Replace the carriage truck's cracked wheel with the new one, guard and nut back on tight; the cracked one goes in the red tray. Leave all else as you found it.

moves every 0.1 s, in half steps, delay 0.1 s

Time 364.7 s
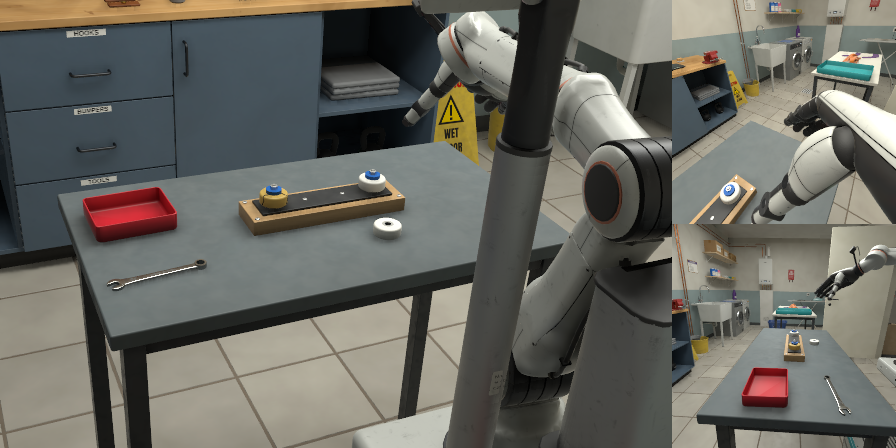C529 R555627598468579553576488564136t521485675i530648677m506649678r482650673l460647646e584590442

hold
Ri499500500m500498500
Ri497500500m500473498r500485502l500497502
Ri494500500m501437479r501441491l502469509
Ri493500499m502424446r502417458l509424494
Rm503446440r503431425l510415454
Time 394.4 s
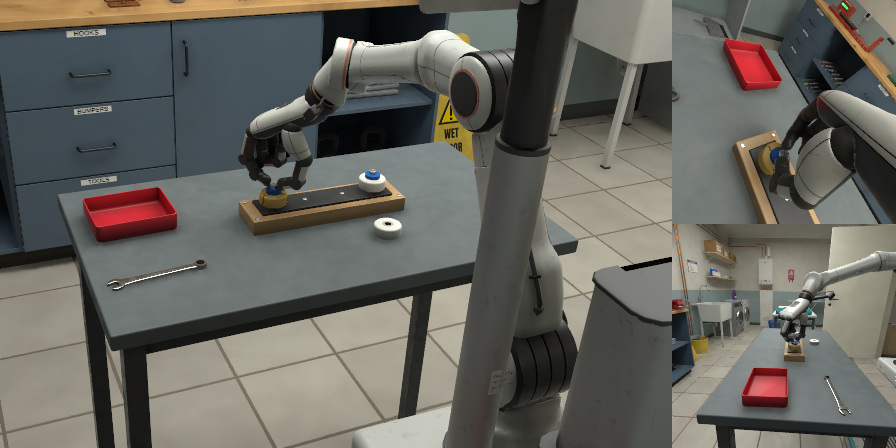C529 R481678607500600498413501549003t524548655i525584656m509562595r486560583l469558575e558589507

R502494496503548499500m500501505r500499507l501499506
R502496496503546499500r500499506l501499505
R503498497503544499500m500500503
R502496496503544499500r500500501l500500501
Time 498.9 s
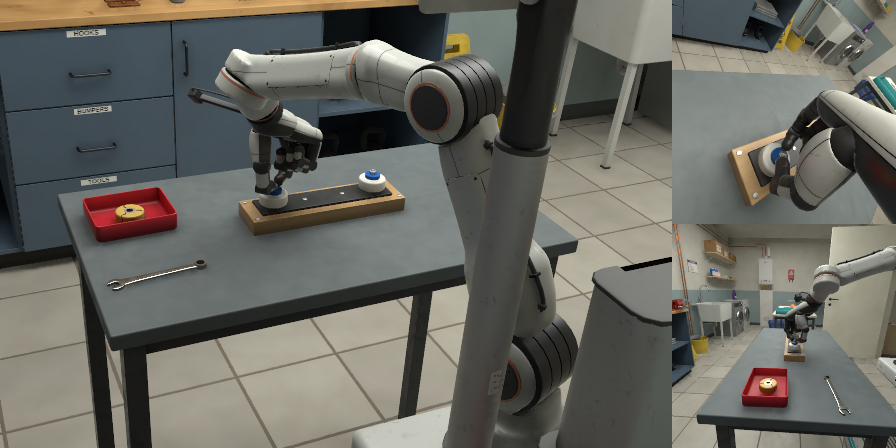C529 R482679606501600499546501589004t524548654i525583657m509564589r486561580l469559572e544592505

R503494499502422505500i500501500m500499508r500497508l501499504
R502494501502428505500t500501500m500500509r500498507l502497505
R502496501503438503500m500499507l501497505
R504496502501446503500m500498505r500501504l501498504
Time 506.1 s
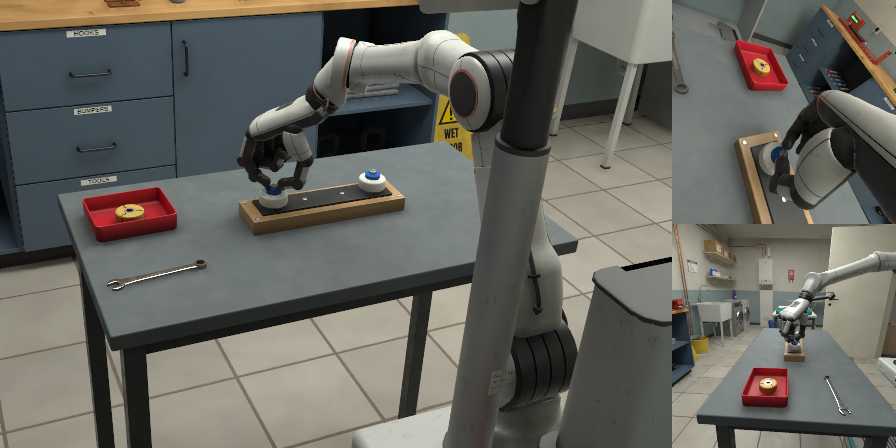C529 R481678607501600501404500529003t524549654i525584657m509561605r486557594l470556584e558590510

R498498499497420501500t500505500i501495500
R498498499497424501500i501495500
R501500498496454500500t500499500i500499500
R501500498t500501499i500498498r500500499
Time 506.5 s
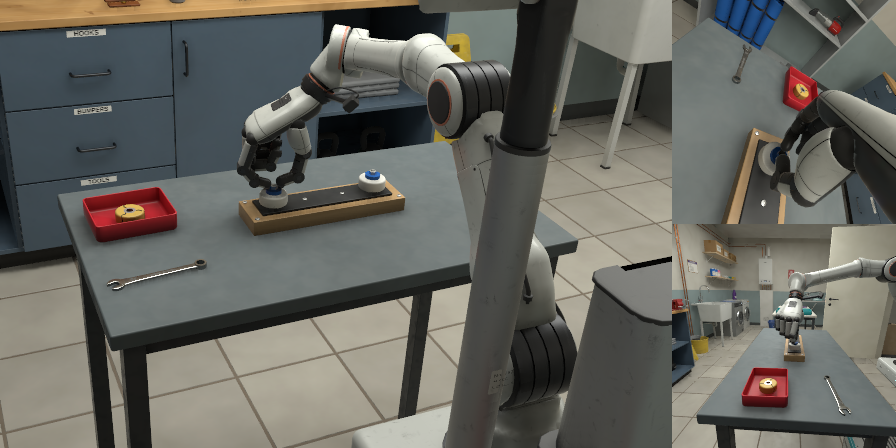C529 R480678607500600502402501480000t524552655i526581657m508561605r486557594l470556584e553599524

R501500498497498501500t500502499i500497498m500500496r500500496l500500497
Rl500500496
Rt500503499i500497499m500500495r500500496
Rm500500496r500501496l501501496
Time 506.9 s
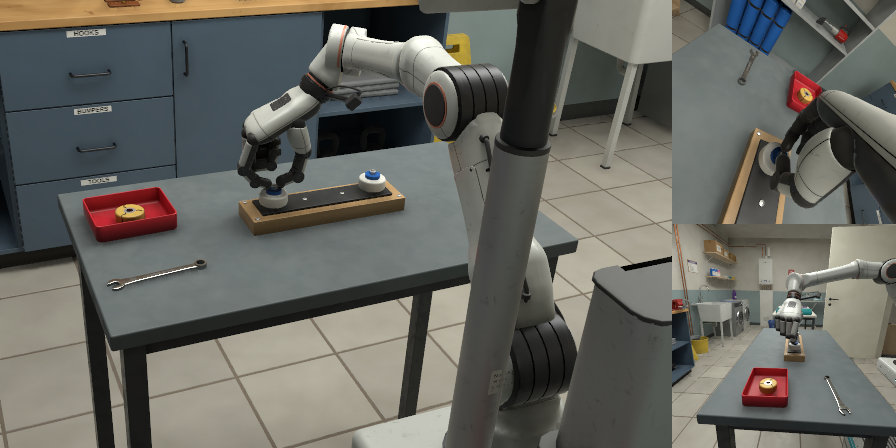C529 R480678607500600500404500473000t524552654i526580656m509562601r486557590l470556581e552601527

Rm500500496
R503498499500522500500m500501497r500501497l500501497
R504500500500558500500
R505500498500578500500
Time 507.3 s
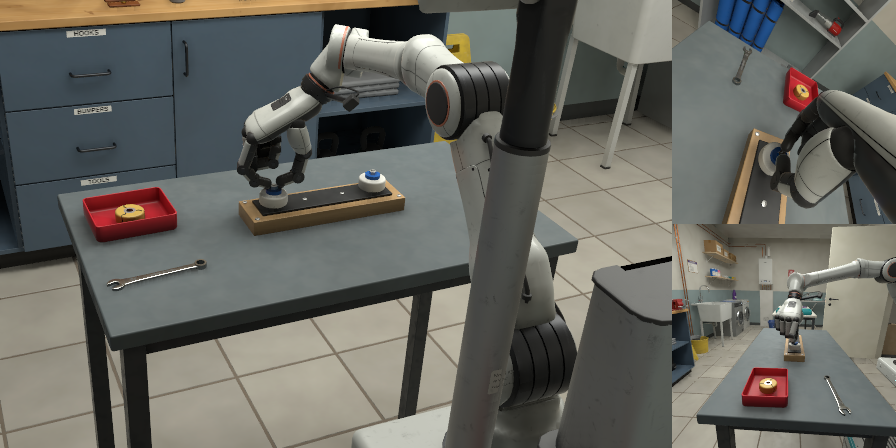C529 R480678607500600499401500486000t524552654i526580656m509562596r486558586l470557577e553600525

R505500498502578501500
R505500498504574502500
R505500498504566502500
R503500497503558499500
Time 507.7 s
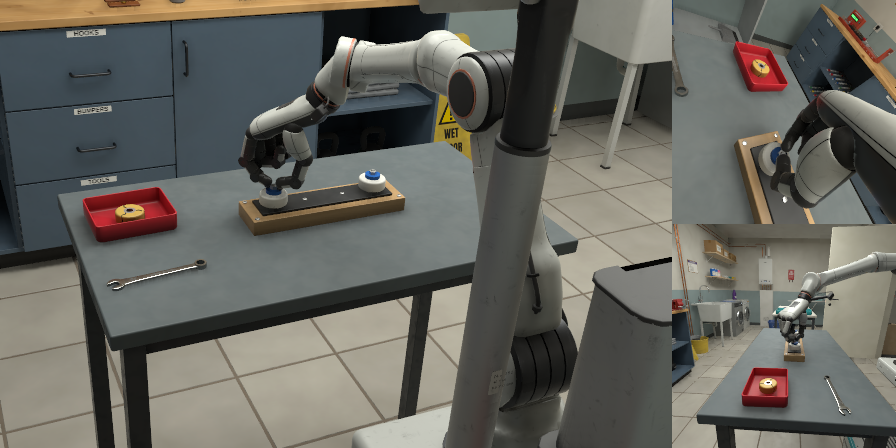C529 R481678607500600498409500541000t524552654i526580656m509563596r486558585l469557577e558590511

R503500497503554499500
R503500497503550499500
R503500497503546499500
R503500497503544499500
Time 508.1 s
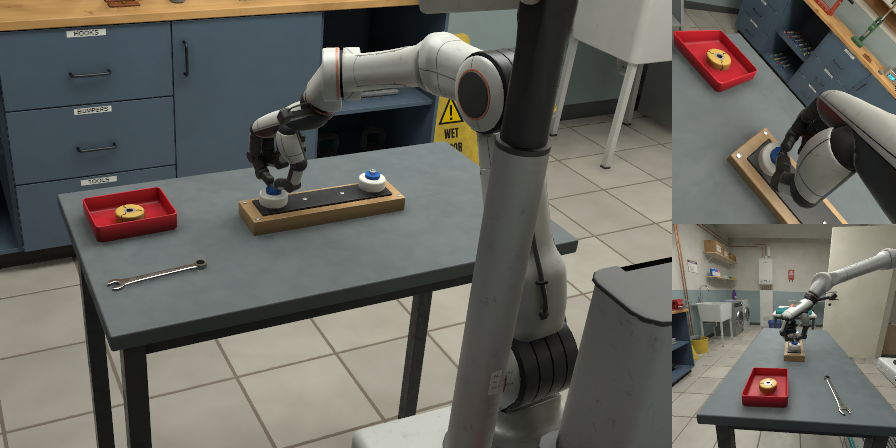C529 R481678607499600498433501574000t524552654i526580656m509563596r486558585l469557577e559587502

R502500496503544499500
R502500496501544498500
R502500496501546498500
R502500496501550498500
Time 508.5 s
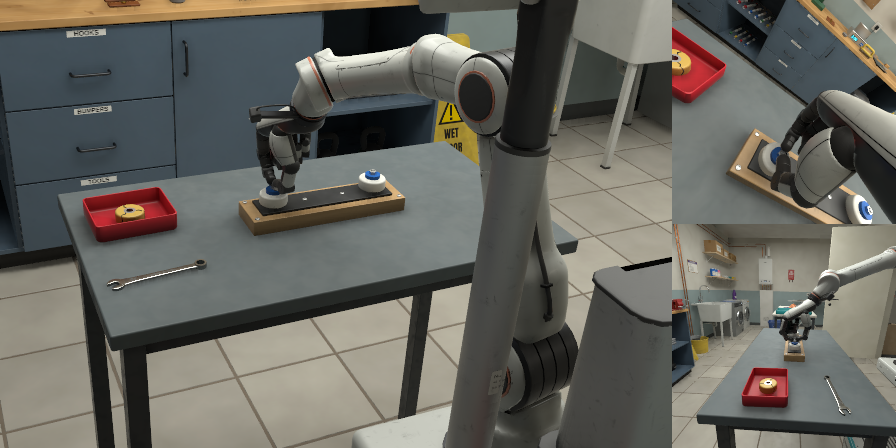C529 R482678607499600499461501592000t524552654i526580656m509563596r486558585l469557577e559586498

R502500496502556496500
R502500496502564496500
R502500496501572498500
R502500496501578498500
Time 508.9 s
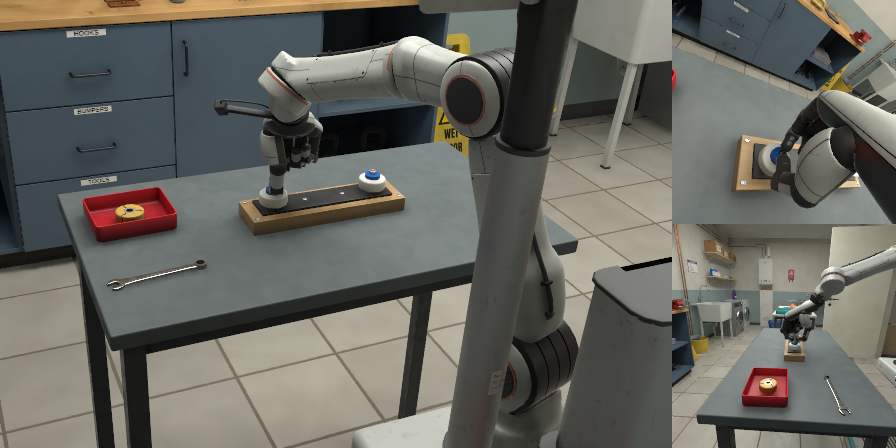C529 R482678607499600500506501600000t524552654i526580656m509563596r486558585l469557577e554587499

R502500496500586496500
R502500496500588496500t501504499i501496499m500500499r499501499
R500500496499586497500t501505498m500500497r499502498l500501499
R499500497499582497500t501506497i501495498m500500496r500501497l500501498
